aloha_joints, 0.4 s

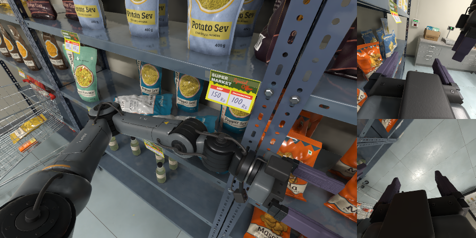R joints 170 12 -137 112 -38 64 -172, 383 -86 289, 0 0 -100, 0 -100 0, 94. L joints 65 68 -60 131 -11 2 87, 482 68 276, 45 -89 0, -89 -45 0, 94. Torso joints 353. Base. Head 63 40. Camera 198 75 577, 34 68 -64, 89 -45 0
[1.135, 1.182, -1.054, 2.284, -0.188, 0.035, 1.520, 1.00, 2.959, 0.206, -2.386, 1.949, -0.659, 1.113, -3.009, 1.00, 0.353, 0.000, 0.000, 0.000, 1.103, 0.699]

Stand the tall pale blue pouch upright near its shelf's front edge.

[1.135, 1.187, -1.054, 2.286, -0.188, 0.038, 1.521, 1.00, 2.958, 0.206, -2.382, 1.949, -0.658, 1.112, -3.006, 1.00, 0.353, 0.038, -0.070, 0.000, 1.101, 0.700]
